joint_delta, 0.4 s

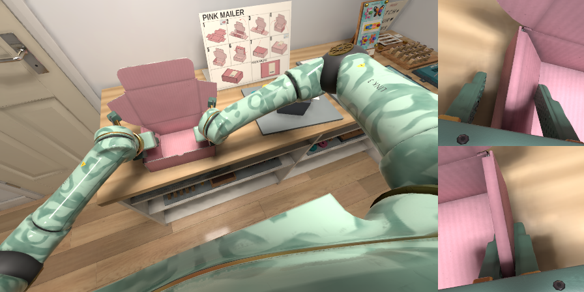R joints 89 28 -114 109 60 -83 126, 507 -116 24, 54 -3 -84, -5 -100 0, 9. L joints 40 25 -51 109 48 -100 84, 525 104 44, 57 -10 -81, -6 -99 8, 56. Torso joints 321. Base. Camera 137 -24 523, 51 -18 -84, -34 -94 0

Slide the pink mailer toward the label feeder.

R491498496500470494518491 L501496491491488490499499 B500500500
